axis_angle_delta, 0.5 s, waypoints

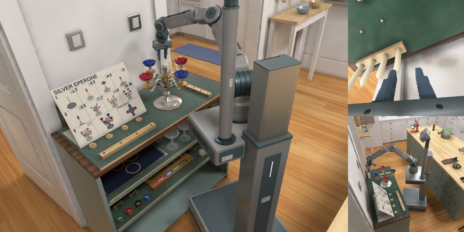R 718 158 198, 23 1 -97, -8 100 -1, 32. Base. Camera -857 610 839, 79 -25 -55, -34 -94 -7

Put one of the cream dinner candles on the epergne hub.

position: 3.3 -2.1 -3.3; rotation: 0.06 0.30 0.95 5.1
base: 0.0 0.0 0.0
